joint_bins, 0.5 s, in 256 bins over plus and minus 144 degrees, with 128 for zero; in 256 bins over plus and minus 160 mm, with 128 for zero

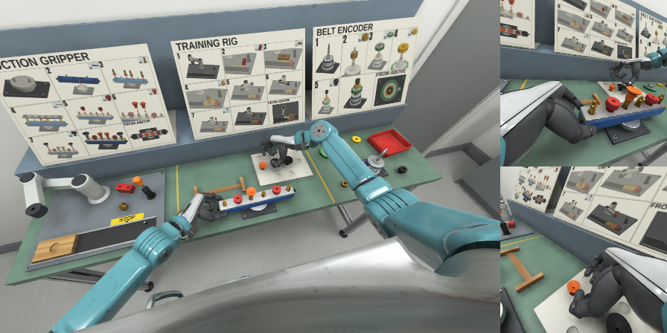R joints 26 24 -15 72 69 -62 -13, 509 -187 50, -20 52 -83, 93 36 0, 19, tips 16 23 106, 17 71 108, 6 44 74. L joints 5 28 -45 107 17 -27 68, 367 4 45, 0 -79 -62, -100 -1 0, 17, tips 15 -25 124, 14 -69 125, 6 -45 63. Torso joints 419. Base. Head -14 54. Camera 106 -18 615, 56 -14 -81, -25 -97 0

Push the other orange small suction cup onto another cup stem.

129 127 127 125 128 129 126 49 128 128 128 128 128 128 128 128 128 128 128 128 128 128 128 128 5 128 128 128 128 128 128 128 128 128 128 128 128 128 128 128
